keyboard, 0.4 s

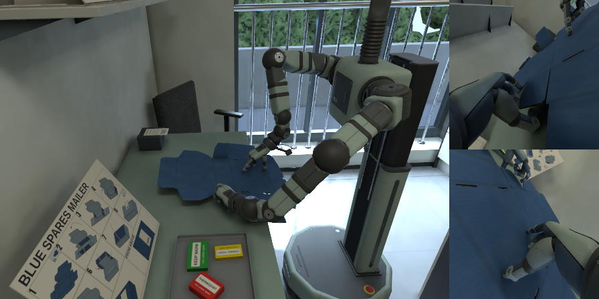R 110 679 1049, -18 98 -2, -91 -17 -37, 59, tips 13 -8 103, 13 91 103, 5 37 62, -9 34 55. L -24 673 837, -31 84 45, 48 54 -69, 31, tips 13 -9 91, 13 -69 92, 5 -37 63, -8 -34 56. Base. Camera 693, -1 48 88, 100 2 0

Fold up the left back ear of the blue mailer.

R> a2 f1 i1 l8 x3 index 1 -2 0 L> a1 f1 w10 k3 l2
